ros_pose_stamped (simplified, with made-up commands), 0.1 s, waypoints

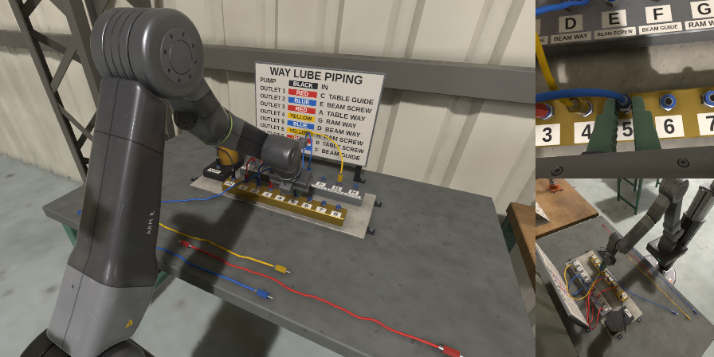R 682 -32 868, 55 6 -83, 6 -100 -2, 13. Base. Camera 27 -307 1356, 74 42 -53, 49 -87 0
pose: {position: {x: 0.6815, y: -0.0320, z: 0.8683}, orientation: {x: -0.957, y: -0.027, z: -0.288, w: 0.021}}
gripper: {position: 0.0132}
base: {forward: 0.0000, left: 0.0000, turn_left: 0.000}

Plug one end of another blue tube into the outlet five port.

pose: {position: {x: 0.6811, y: -0.0327, z: 0.8685}, orientation: {x: -0.956, y: -0.027, z: -0.293, w: 0.020}}
gripper: {position: 0.0242}
base: {forward: 0.0005, left: 0.0000, turn_left: 0.000}
